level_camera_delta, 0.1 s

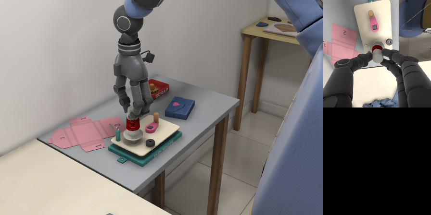R -83 501 880, 0 100 1, 66 1 -75, 19, tips 0 -22 176, 15 20 178, -15 18 178. Camera 653, 0 49 87, 100 -1 0

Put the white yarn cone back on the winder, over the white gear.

R501503501500500500485t500513495i500490497m500489496
